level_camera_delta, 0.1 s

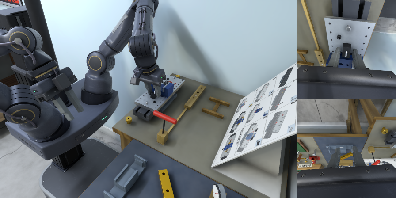R -210 387 442, 44 87 -22, 44 0 90, 30. L 32 465 661, 23 96 18, -82 9 56, 30. Base. Camera 547, 1 60 80, 100 -2 0

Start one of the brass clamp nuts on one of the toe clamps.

R500500500 L500495500500500500500 B500500500
